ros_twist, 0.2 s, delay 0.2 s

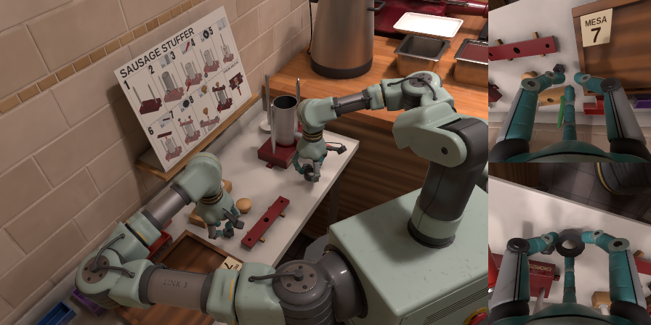R 546 -90 47, 0 0 -100, -31 95 0, 40, tips 0 -27 146, 25 14 146, -24 14 146. L 409 258 124, 13 -8 -99, -77 62 -15, 17, tips 0 17 146, 14 -9 146, -14 -8 146. Base. Camera -218 365 921, 70 -22 -68, -38 -92 -10

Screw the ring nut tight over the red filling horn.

right_twist: {linear: {x: -0.001, y: 0.003, z: 0.002}, angular: {x: 0.00, y: 0.00, z: 0.00}}
right_gripper: {position: 0.025}
right_thumb: {thumb_x: 0.000, thumb_y: 0.000, thumb_z: 0.000}
right_index: {index_x: 0.000, index_y: 0.000, index_z: 0.000}
right_middle: {middle_x: 0.000, middle_y: 0.000, middle_z: 0.000}
left_twist: {linear: {x: 0.000, y: 0.000, z: 0.000}, angular: {x: 0.00, y: 0.00, z: 0.00}}
left_gripper: {position: 0.017}
left_thumb: {thumb_x: 0.000, thumb_y: 0.000, thumb_z: 0.000}
left_index: {index_x: 0.000, index_y: 0.000, index_z: 0.000}
left_middle: {middle_x: 0.000, middle_y: 0.000, middle_z: 0.000}
cmd_vel: {linear: {x: 0.000, y: 0.000}, angular: {z: 0.00}}
